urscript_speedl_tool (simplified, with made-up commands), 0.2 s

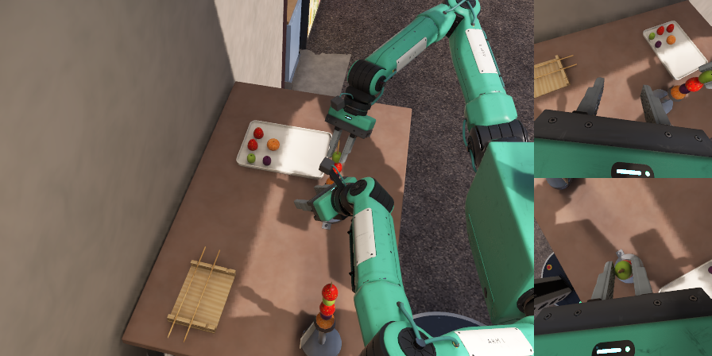R 179 1001 962, -29 86 -42, -82 0 57, 25. L 99 969 798, -50 65 57, 75 0 66, 53. Base. Camera 1228, 0 75 66, 100 0 0

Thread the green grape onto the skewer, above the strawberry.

right: speedl(in_tool([-0.019, -0.004, 0.030, 0.00, 0.00, 0.00]), a=5)
right: rq_move(204)
left: speedl(in_tool([0.000, 0.000, 0.000, 0.00, 0.00, 0.00]), a=5)
left: rq_move(132)
set_base([0.000, 0.000, 0.00])
